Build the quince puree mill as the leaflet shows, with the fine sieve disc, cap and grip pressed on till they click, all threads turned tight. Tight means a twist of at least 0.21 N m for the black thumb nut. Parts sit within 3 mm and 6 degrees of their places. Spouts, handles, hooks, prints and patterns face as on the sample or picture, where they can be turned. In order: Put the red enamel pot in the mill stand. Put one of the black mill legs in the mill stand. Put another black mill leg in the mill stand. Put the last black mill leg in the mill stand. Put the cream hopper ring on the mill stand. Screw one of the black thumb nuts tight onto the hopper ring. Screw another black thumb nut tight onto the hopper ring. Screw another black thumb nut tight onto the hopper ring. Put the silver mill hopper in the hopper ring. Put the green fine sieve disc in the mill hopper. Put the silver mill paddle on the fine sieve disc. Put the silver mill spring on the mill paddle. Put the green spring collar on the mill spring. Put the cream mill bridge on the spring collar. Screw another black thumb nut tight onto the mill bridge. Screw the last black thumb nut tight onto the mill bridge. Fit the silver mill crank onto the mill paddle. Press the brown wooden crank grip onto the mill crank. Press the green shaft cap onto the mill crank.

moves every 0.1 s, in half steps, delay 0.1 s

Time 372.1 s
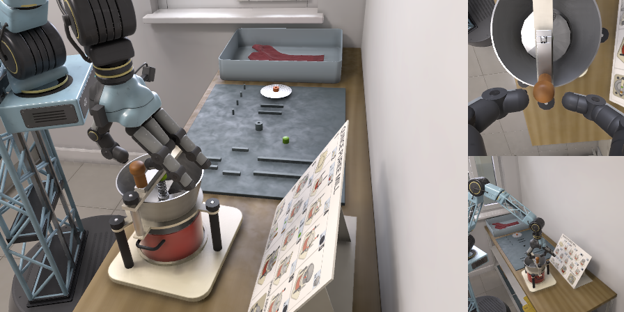C533 R447606416499600506592504460038t500468658i530622659m500529660r470624657e396477496

R526482536t500501500i500503497m500498500r500501500
R541500557m500499500
R554518575499500498500t500503499i500501499m500495498r500498502
R562528587t500501500i500503497m500499500r500499500
R564532592m500499500
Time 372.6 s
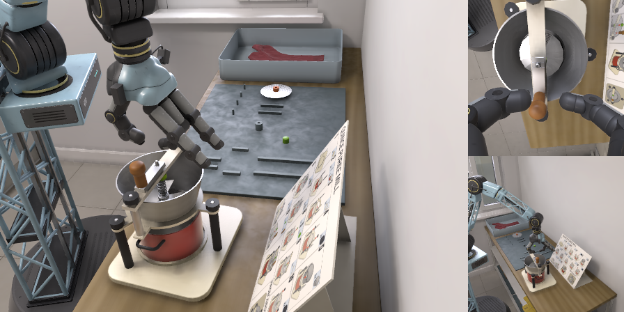C533 R455604427499600506591503460031t500471658i530622660m500526660r470624658e395475502

R566532594500500500500t500504498i500501499m500494498r500499500
R564532592t500501500i500504496m500500501r500504497
R564530592499500498500t500502499i500503497m500497499r500505496
R566534591t500500501i500505496m500503502r500508493
R565538590499500498500i500503497r500504496
